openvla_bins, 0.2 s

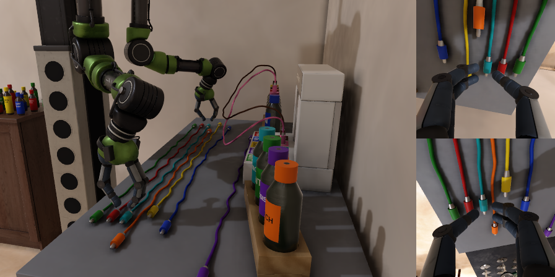R -188 139 726, 9 98 17, 97 -5 -24, 22, tips 0 -20 146, 12 19 147, -12 19 147. L -1 -99 1506, 14 92 36, -97 5 24, 23, tips 0 20 145, 12 -19 146, -12 -19 146. Base. Camera 396, 0 -96 -29

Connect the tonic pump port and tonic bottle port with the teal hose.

131 135 134 128 127 132 44 128 128 128 128 128 128 128 128 128 130 137 128 130 127 132 46 128 128 128 128 128 128 128 128 128 128 128 128
